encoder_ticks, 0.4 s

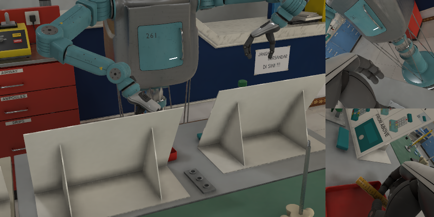R joints 76 52 -94 101 64 -37 16, 504 -191 91, 0 0 -100, 74 67 0, 2, tips 18 33 107, 18 58 108, 6 44 65. L joints 108 59 -105 89 133 -90 -97, 419 294 271, 0 0 -100, 57 82 0, 60, tips 15 -9 124, 23 -85 126, 6 -84 125. Torso joints 333. Base. Camera 1703 -603 684, -86 33 -38, 37 93 -3
2910,2640,974,3193,2773,1632,2225,2,18,33,107,18,58,108,6,44,65,3281,2714,856,3065,3563,1023,950,60,15,-9,124,23,-85,126,6,-84,125,333,0,0,2048

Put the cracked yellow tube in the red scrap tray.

2829,2568,964,3065,2739,1716,2200,0,18,35,105,19,54,106,6,44,65,3281,2714,856,3065,3563,1023,950,60,16,-9,124,24,-85,126,6,-85,126,333,0,0,2048
